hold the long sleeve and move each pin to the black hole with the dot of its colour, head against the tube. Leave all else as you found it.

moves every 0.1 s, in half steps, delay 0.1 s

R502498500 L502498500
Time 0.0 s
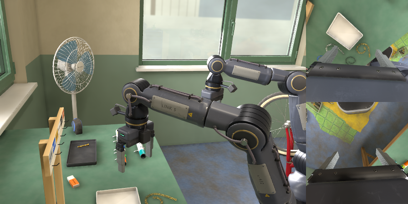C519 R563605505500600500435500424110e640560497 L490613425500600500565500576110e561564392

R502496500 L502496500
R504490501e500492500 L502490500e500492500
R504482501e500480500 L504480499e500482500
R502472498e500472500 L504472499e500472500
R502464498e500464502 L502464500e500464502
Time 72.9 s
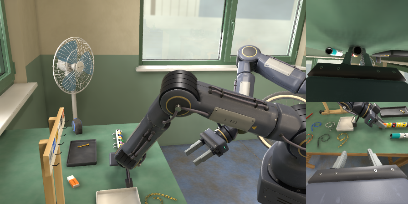C519 R537625455419552473468500595060e603543527 L473644477482558580402498480025e518546400

hold
hold
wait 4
R504498501 L504500499
hold
hold
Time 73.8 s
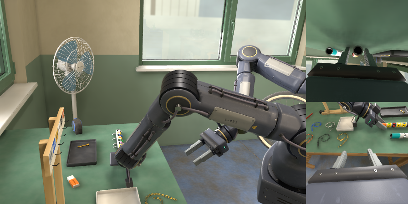C519 R537625455419552472468500595060e603543527 L473644477482558579402498480042e518546400

hold
L504482499
L505462497
L505440493
L506432485
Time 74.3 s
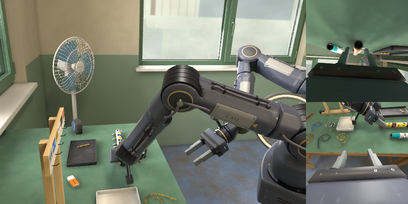C519 R538625455419552472468500595060e603543527 L473639477482558579402498480042e519543400

L509428471
L510436459
L510448461
L508462473
R502498500 L506480487
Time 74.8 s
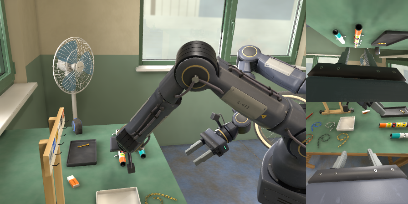C519 R538625455419552473468500595060e603543527 L476622468482558579402498480042e527526394

hold
hold
hold
hold
hold
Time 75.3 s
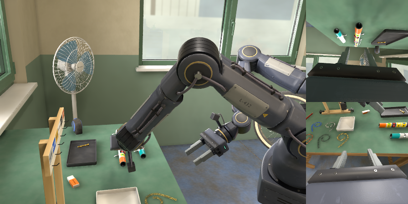C519 R538625455419552473468500595060e603543527 L476622468483558579402498480042e527526394

hold
hold
hold
hold
hold
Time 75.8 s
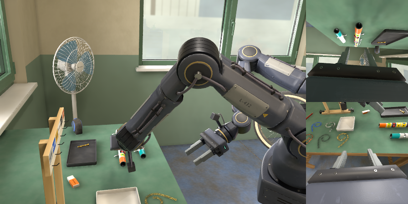C519 R538625455419552473468500595060e603543527 L476622468483558579402498480042e527526394

done
